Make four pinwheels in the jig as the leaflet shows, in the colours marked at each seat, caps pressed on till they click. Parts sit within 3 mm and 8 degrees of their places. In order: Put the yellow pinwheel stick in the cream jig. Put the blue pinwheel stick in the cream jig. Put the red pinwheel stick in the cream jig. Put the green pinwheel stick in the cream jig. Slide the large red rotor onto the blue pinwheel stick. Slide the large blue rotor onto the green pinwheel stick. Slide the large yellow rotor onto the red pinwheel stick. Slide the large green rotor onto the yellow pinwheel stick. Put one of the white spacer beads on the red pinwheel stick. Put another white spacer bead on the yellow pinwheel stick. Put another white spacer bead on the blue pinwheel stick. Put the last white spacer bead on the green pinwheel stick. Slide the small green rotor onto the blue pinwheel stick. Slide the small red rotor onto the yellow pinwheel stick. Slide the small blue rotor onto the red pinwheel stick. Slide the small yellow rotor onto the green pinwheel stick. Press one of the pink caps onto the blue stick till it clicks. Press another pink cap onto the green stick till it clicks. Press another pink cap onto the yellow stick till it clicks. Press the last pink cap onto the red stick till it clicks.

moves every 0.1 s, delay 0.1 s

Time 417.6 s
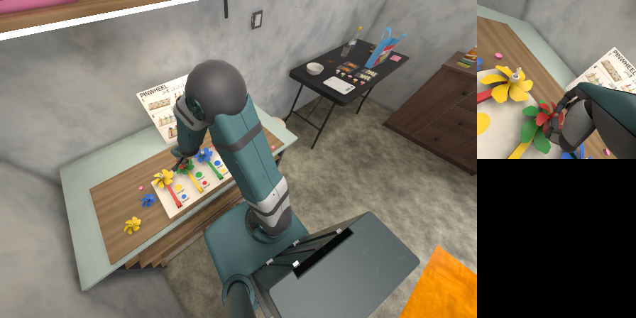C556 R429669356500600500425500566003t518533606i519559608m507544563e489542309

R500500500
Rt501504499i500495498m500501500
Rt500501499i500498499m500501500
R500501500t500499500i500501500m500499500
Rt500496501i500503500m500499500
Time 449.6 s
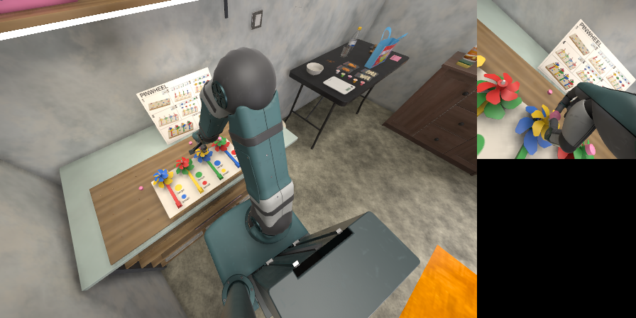C556 R452664374500600500442500582005t518532606i518561608m506544566e501539311

R500504500t500507496i502492496m500501499
R500506500t500508496i502491496m500501498
R500508500
R500508500i501491496m500501498
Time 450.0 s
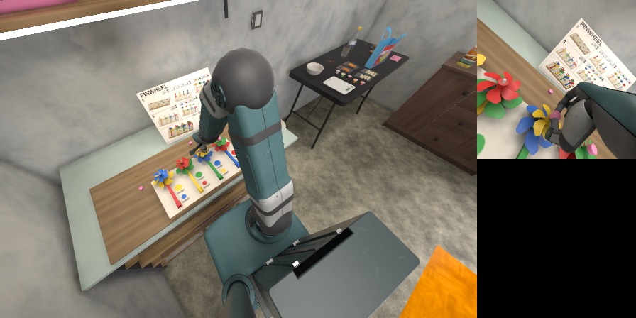C556 R451665374500600500442500582005t518533606i519560608m506544565e500540312

R500507500t501508497
R500505500
R500506500
hold
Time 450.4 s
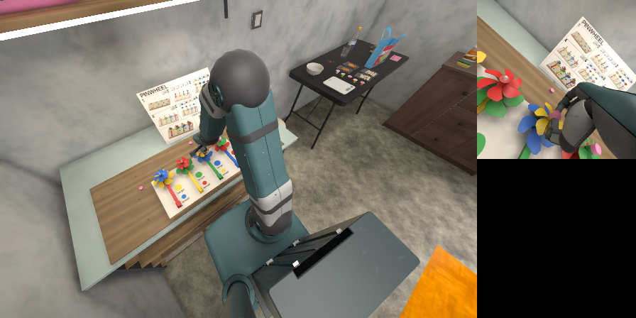C556 R451667374500600500442500582005t517533606i518560607m506545563e498541314

hold
hold
R500502500t500504498i501495498
R500499500t500500499i500499500
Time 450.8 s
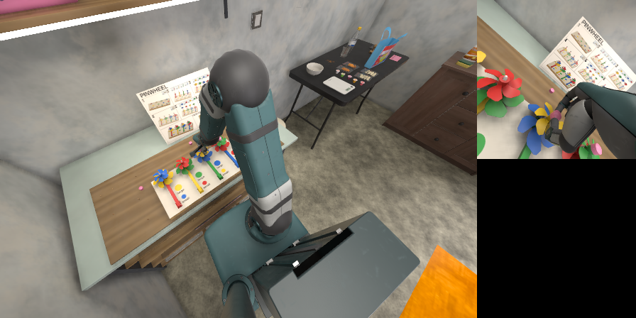C556 R451667374499600500442499582005t517533606i518560607m506545563e498541314

R500499500t500498500i500502500
Rt500495500i500504500
hold
R501499500
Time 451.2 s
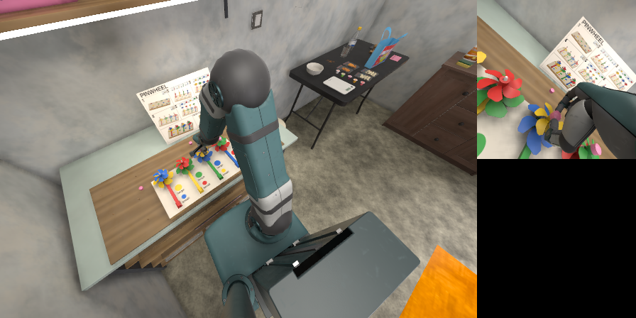C556 R451667374500600500442500582008t517531606i518562608m506545563e499540313

R500493500t500500501i499502500m500499504
R500487501m500498507
R496483505m500498508
R492483511m500500506
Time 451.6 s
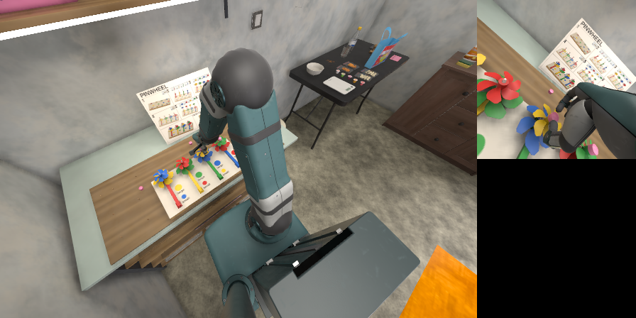C556 R451664374500600500442500582011t517528607i517565608m506544567e500539312

R484493520500499500500m500500504
R478506528
R475519532m500500502
R475525532
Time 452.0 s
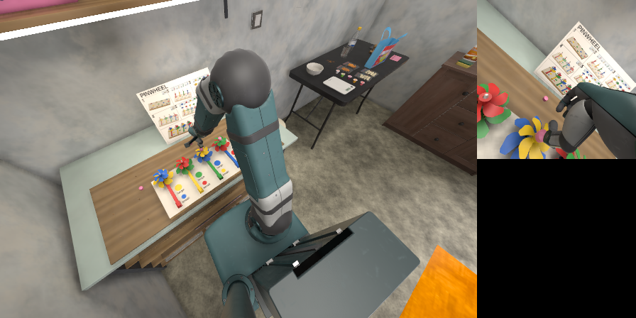C556 R445662382500600500442500581011t517529607i517566608m506543573e498541315

R476530531
R477534529
R480535526
R483533523501499500500
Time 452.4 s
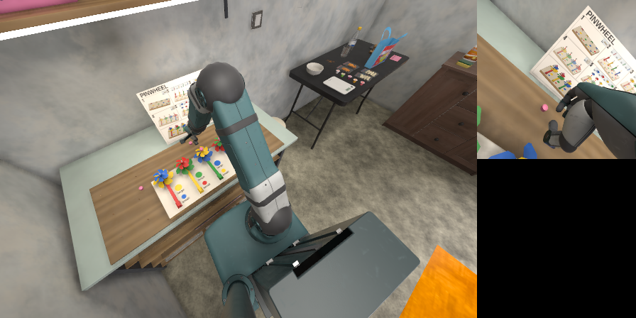C556 R435674394500600499442501581011t517529607i517566608m506544574e488553328

R487525517
R492516510
R496507505
hold
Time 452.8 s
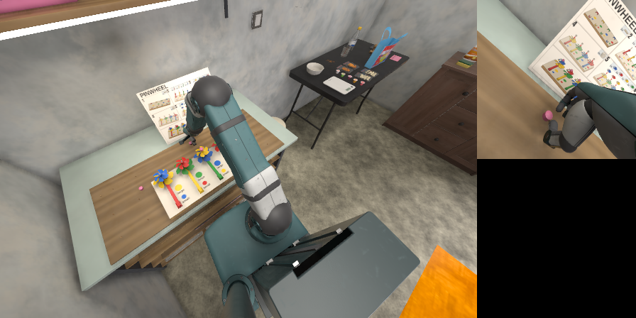C556 R430684401501600500441501581011t517529607i517566608m506544574e482563335

hold
hold
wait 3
R499501499
R498504498
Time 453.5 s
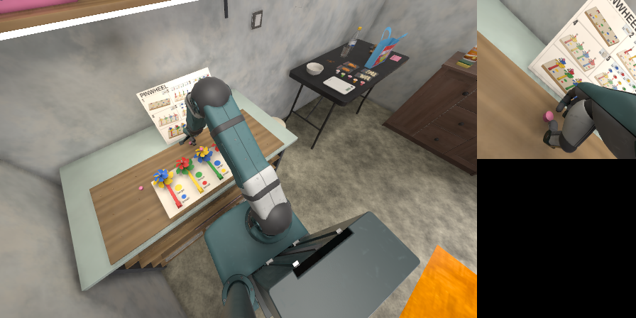C556 R429685402500600500441500581011t517529607i517566608m506544574e482564336

R496507497500499500500
R496508497
R497507498
R498504499t500505500i500495500
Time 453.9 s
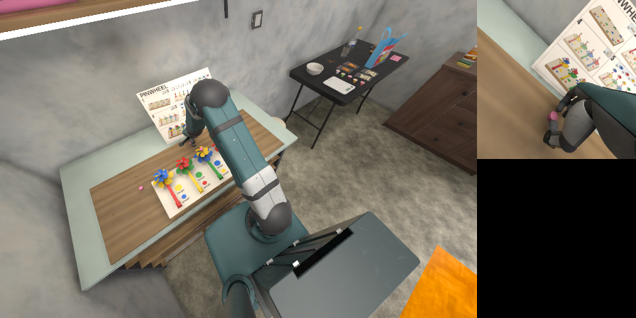C556 R428687401500600500440500580011t517529607i517566608m506544574e481565336

R499503500
R500502500i501495500
Rt500499500i500499500
Rt500499499i500498499m500500499
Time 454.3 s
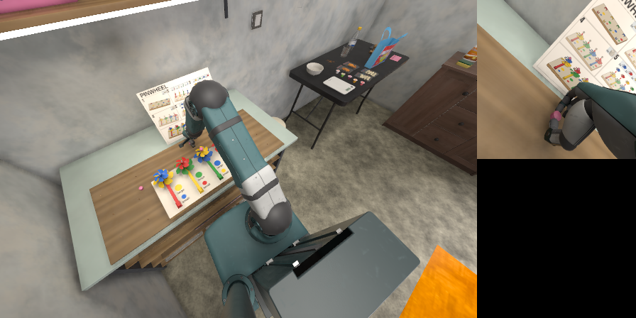C556 R427689401500600500440500580006t517532607i518562608m506544574e480566337

Rt500500498m500500497
R500500500t500502499i500497499
R500495500m500500497
R500489500m500500497
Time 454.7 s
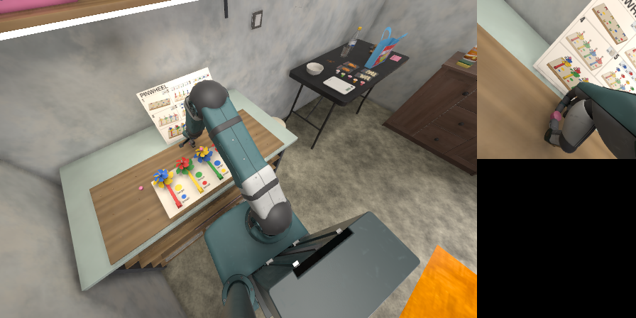C556 R427689401500600500440500580006t517531606i518561607m507544572e480566337

R500485500t501503499i501497499m500500497
R500485500m500500497
R500491500m500500497
hold
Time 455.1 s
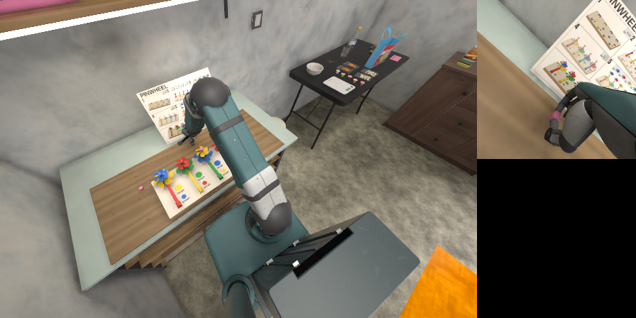C556 R427684401500600500440500580005t518532606i518561608m507544568e481563335

R500500500
hold
R500499499
R500496494500499500500
R500492487
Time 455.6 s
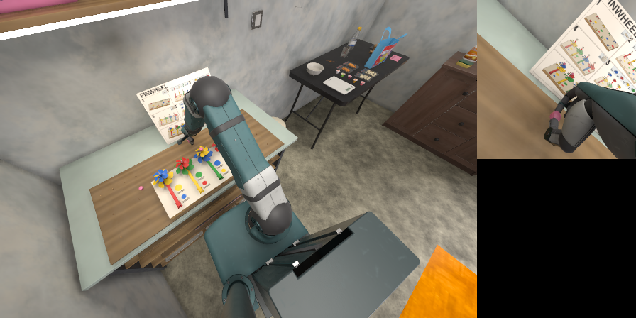C556 R427683401500600500440500580005t518532606i519561608m507544566e482562335

R501486475500497500500
R502479465500496500500
R502476456500495500500
R501476452500494500500
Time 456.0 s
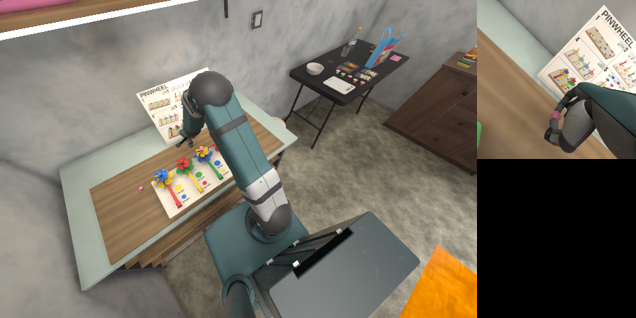C556 R428677391500600500437500578005t518532606i519561608m507544566e484556328

R501478450499493499500
R501480450499493499500
R500483451499493500500
R500487454499493500500
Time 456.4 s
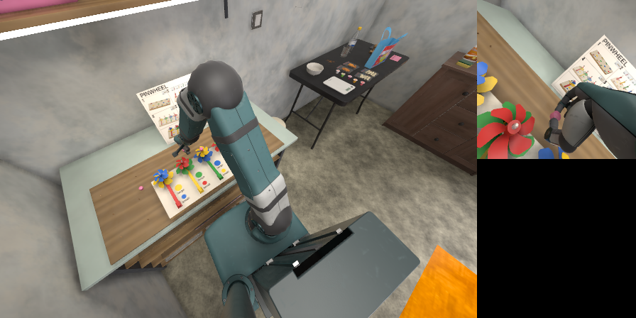C556 R429668372500600501430500571005t518532606i519561608m507544566e489545315

R499491465499494500500
R499495478499496500500
R499499489
hold
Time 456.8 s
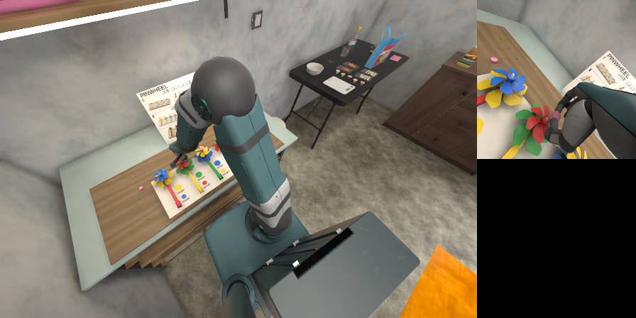C556 R429664357500600501425500566005t518532606i519561608m507544566e493540307

hold
hold
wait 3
R500501500t500504499i500495498
R499504500t500507497i501492496m500501499
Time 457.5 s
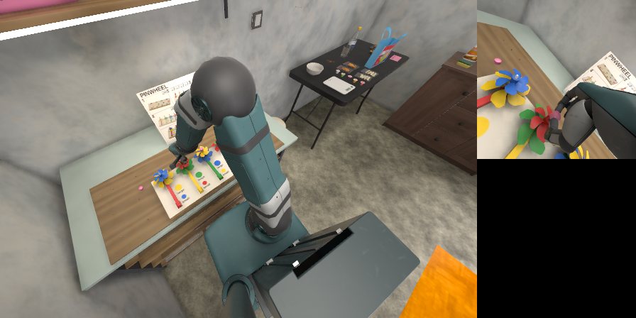C556 R429664356500600500424500565005t518532606i519561608m507544566e493540306

R499506500t500508497i501491496m500501498
R500508500t501509496
R501508500m500500498
R501507500
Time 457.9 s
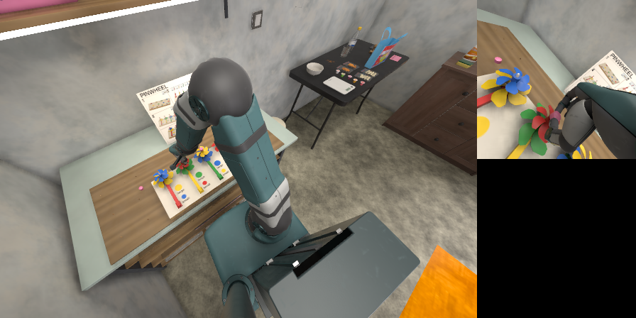C556 R429666356500600500424500565005t518532606i518560608m507545565e491541308

R500506500
R500506500
hold
hold
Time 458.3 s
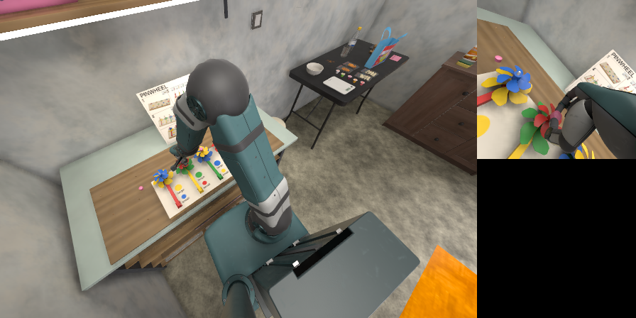C556 R429667356500600500424500565005t518532606i518560608m507544564e490542309

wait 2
R501501500t500505498i501494497
R501499500t500501500i500498500
R500499500t500498500i500501500
R500499500t500496501i500503500
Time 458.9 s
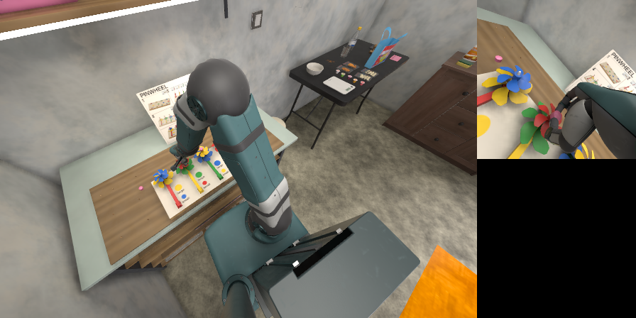C556 R429667356500600500424500565005t518533606i518561608m507544564e491541308

Rt500496501i500503500
R500499501
R500493500t500499499i500502500m500499503
R498486499500499500500m500500506
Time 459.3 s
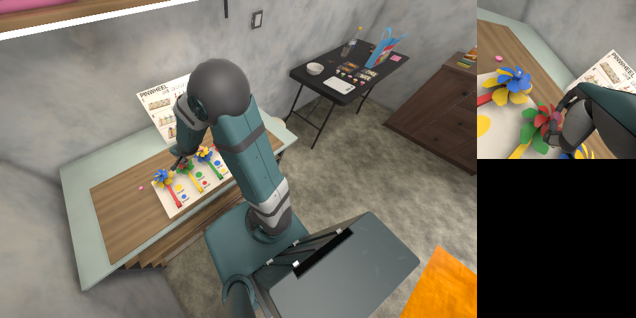C556 R429667356500600500424500565010t518528607i518564608m507544564e491541308

R489482494500497500500m500500506
R478484489500495500500t499500500i499501500m500500506
R465492483500492500500m500500505
R456502478500490500500
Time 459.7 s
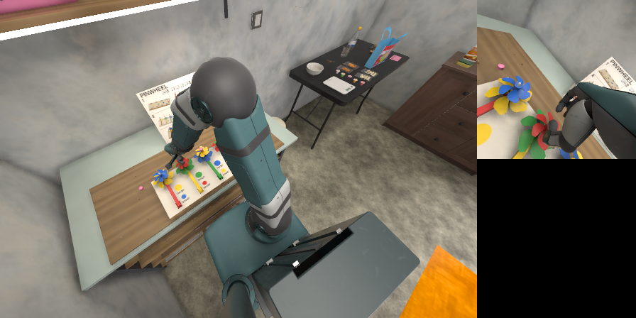C556 R424661354500600500422500562011t518528606i518565608m507544570e493539305

R451508475500489500500m500500503
R449509474500489500500
R449511473500490501500
R450514474500491501500
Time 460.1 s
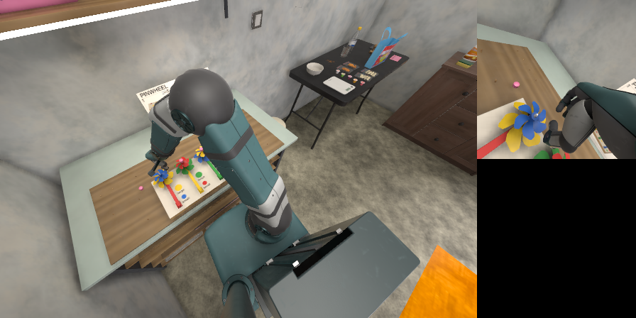C556 R406663345501600500413501550011t517528606i517566608m507544574e483544304

R455522476500492501500
R460530479500493501500
R468538482500495501500
R474539486500496501500
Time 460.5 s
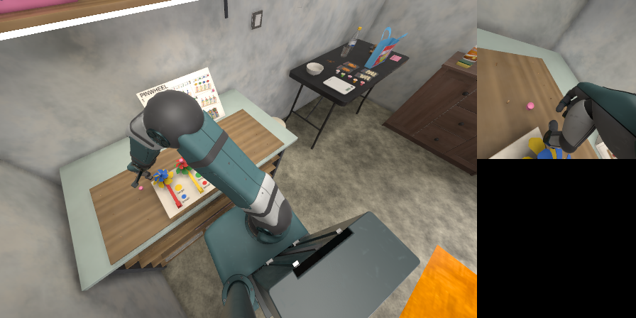C556 R387671336501600500408500539011t517528606i517566608m507544574e469553304

R483531490
R491520494500499501500
R496509497
hold
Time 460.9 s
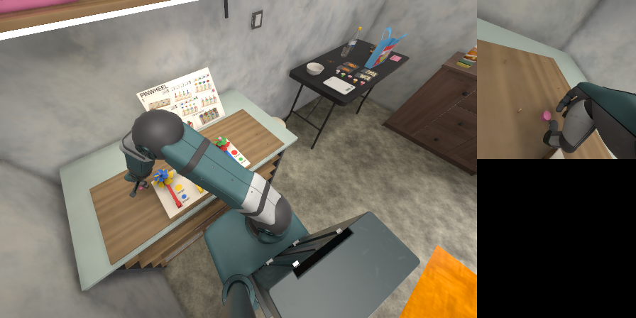C556 R379684332500600500406500535011t517528606i517566608m507544574e460563305

R500500499500500500500
hold
R500500500
hold
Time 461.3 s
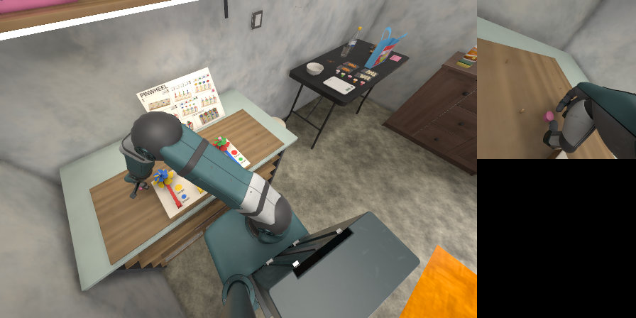C556 R379685331500600500406500535011t517528606i517566608m507544574e459563305

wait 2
R500501499
R499503497500499500500
R498507496
R498508496
R499507497
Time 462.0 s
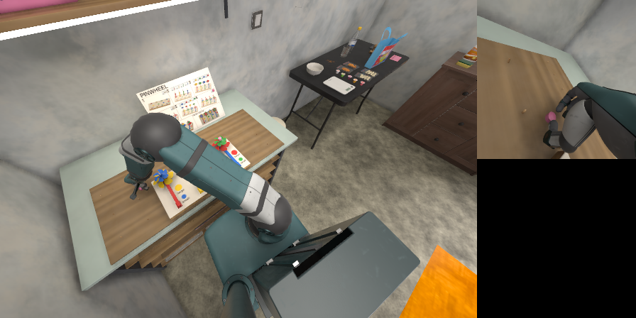C556 R378686330500600500406500534011t517528606i517566608m507544574e458564305

R499505499t500505500i500495500
hold
R500502500
Rt500500501i500499499
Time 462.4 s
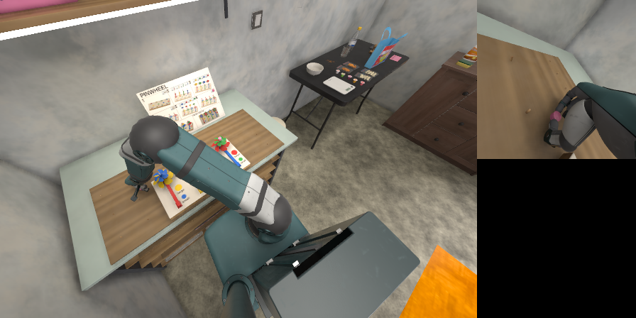C556 R378688329500600500406500534007t517531606i518563608m507544574e457566305

Rt500499499i500498498m500500499
Rt500500499i500497498m500500497
R500499500t500501498
R500494500i500498500m500500497
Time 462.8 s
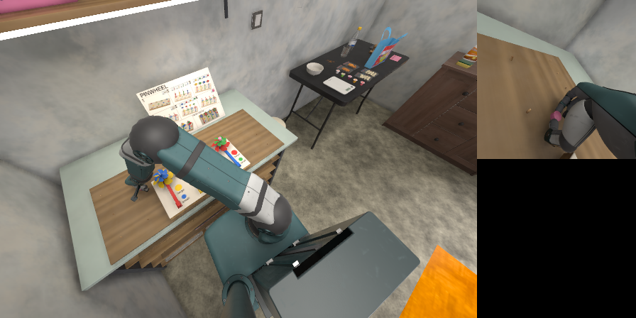C556 R378689329500600500406500534007t517531606i518561607m507544573e457566305

R500488500t500502499i500498500m500500497
R501485500m500500497
R500486500i501497499m500500497
R500492500m500500497
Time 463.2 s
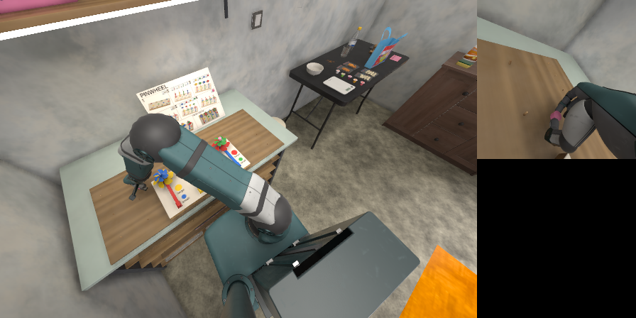C556 R378685329500600500406500534005t517532605i518561608m507544569e458563304

R500497500
hold
hold
R504495502
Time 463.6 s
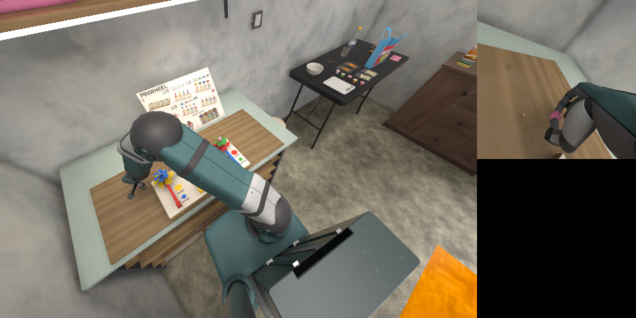C556 R378683329500600500406500534005t517532605i519561608m507544567e459562304

R510488503500501500500
R519478506500502500500
R526469509500503500500
R533467511500504500500
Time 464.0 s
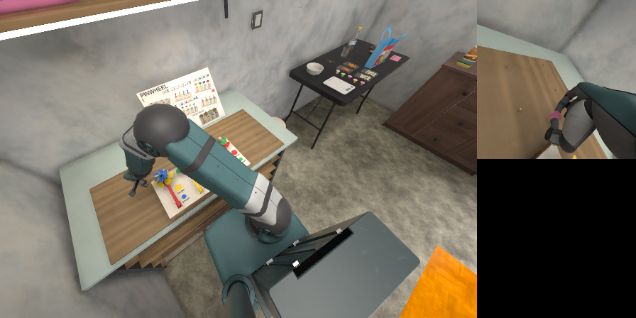C556 R384676331500600500407500536005t517532605i519561608m507544567e464558304

R539470513500505500500
R542478514500506499500
R541485514500506499500
R531492511500505499500
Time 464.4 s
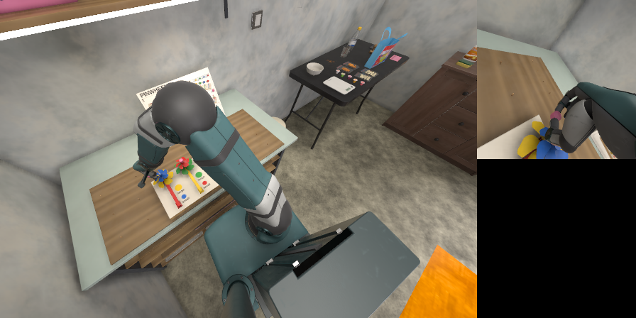C556 R399665336500600500410500543005t517532605i519561608m507544567e477546302

R520497507500504500500
R510500504
hold
R501500501500500499500t501501500
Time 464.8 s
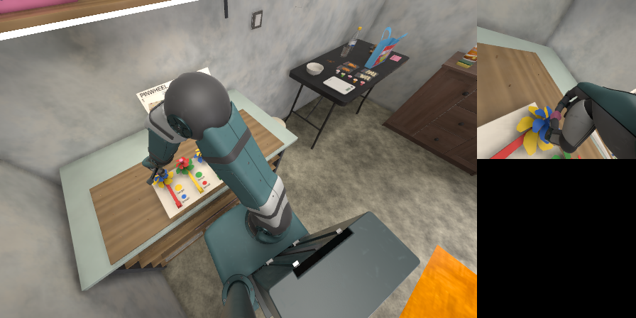C556 R407664338499600500412499547005t517532605i519561608m507544567e483543302

R500500501
hold
hold
hold
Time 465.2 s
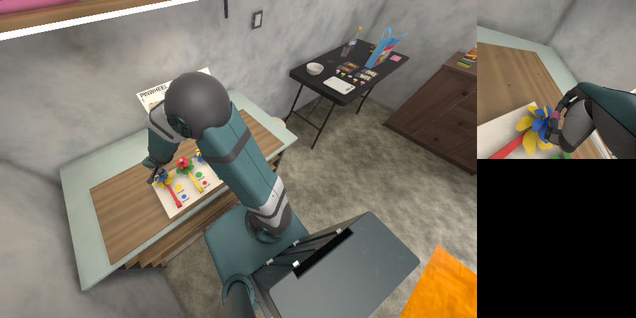C556 R407664339500600500412500547005t518532606i519561608m507544567e483543302

R500502500t500504498i500495498
R500504500t500507497i501492496m500501499
R500507501i501491496m500501498
R500508501t501508497m500501497
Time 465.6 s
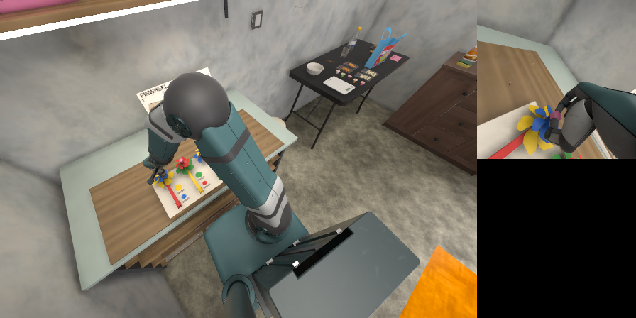C556 R407665339500600500412500547005t518532606i518561608m507544566e483543302

R500507500
R500506500
R501506499m500500499
R501507500
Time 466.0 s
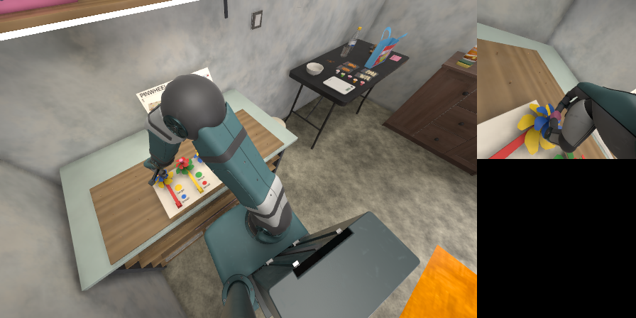C556 R406667339500600500412500547005t519532606i518560607m507545564e481545304

hold
hold
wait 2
R500501500t500504499i501496499
R500499500t500499500i500499500
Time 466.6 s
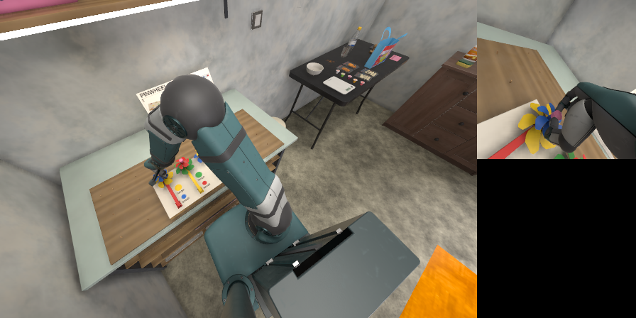C556 R406668339500600500412500547005t519533605i518560607m507545563e480545304

R500499500t500497501i500502500
Rt500495500i500504499
Rt499492501i499509499m500499503
R500499500t499492501i499508500m500499506
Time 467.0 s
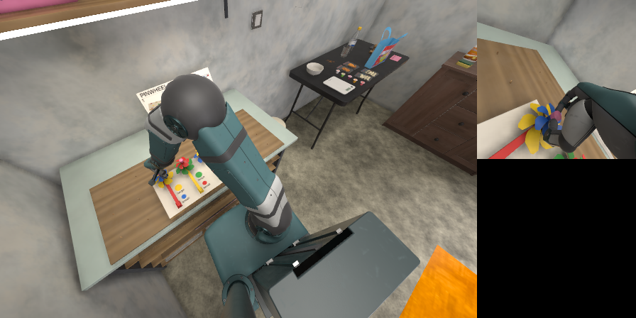C556 R407667339500600500412500547010t519529606i518563607m507545563e481544303

R500496500t499496500
R501493500i499501501m499500506
R502488500m499500506
R504482500500501499500t499501500
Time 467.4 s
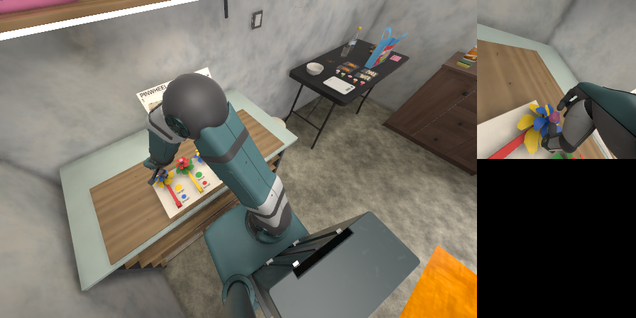C556 R407665339500600500412500547018t518523606i517570608m506544570e482544303

R511476501499501498500m500500503
R518472501498502497500
R527472501497504496500
R535473502496505494500
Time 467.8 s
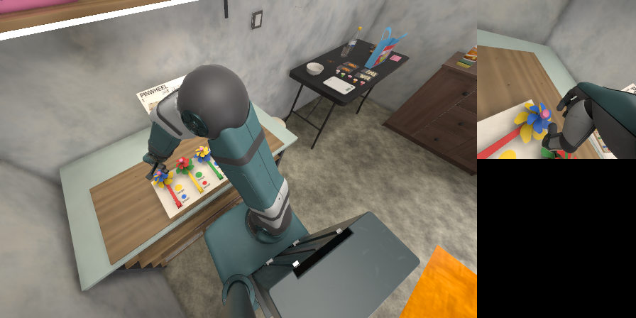C556 R412655339503600498413503549017t517524606i517569608m506544574e490539299

R541474503496505493500
R545474503495506492500
R545475503495507492500
R543477503495507492500
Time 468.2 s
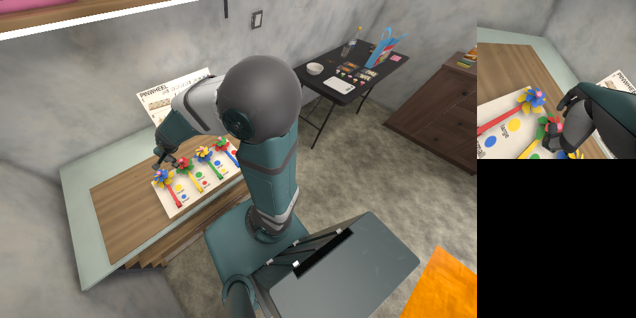C556 R430644339512599492418514556017t517524606i517569608m506544574e504534293

R537480503495506493500
R531484503496505495500
R522489503497504496500
R514493503
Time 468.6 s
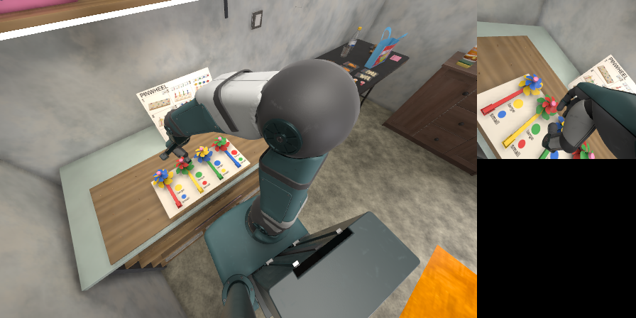C556 R444637339518597485425524561017t517524606i517569608m506544574e516532286

R507497502499501498500
hold
hold
hold
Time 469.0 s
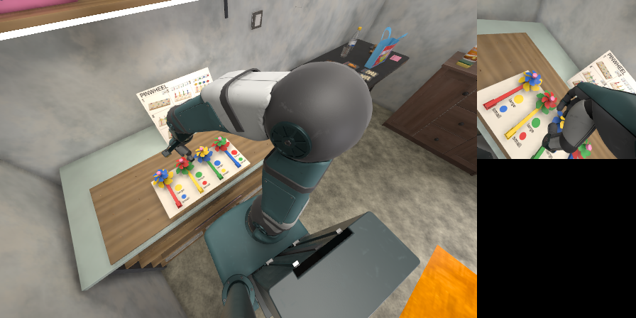C556 R447635340520597483426526562017t517524606i517569608m506544574e518531285

R500500501
hold
hold
hold
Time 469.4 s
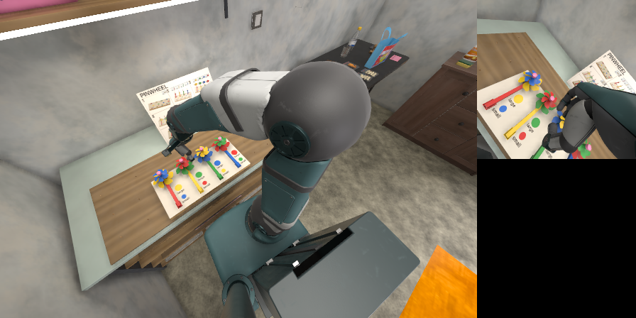C556 R447635340520597483426526562017t517524606i517569608m506544574e518531285

hold
hold
